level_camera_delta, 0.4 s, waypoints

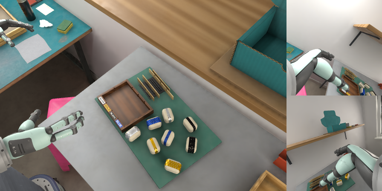R -207 459 267, 23 45 86, 97 -13 -19, 81, tips 13 -10 103, 18 89 104, 3 90 105. L -428 560 625, 89 31 -33, -29 -17 -94, 81, tips 13 10 103, 18 -89 104, 3 -89 105. Base. Camera 863, -5 83 56, 100 6 0

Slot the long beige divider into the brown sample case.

R513506495500500501500 L512502496500500501500 B548434460
